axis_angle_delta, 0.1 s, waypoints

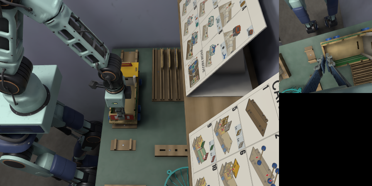R 361 -14 95, 0 1 -100, 0 100 1, 5. Base. Camera 515 -562 1024, -8 57 -82, 100 3 -7

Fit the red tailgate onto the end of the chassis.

position: 0.0 0.0 -1.1; gripper: 0.0
base: 0.0 0.0 0.0
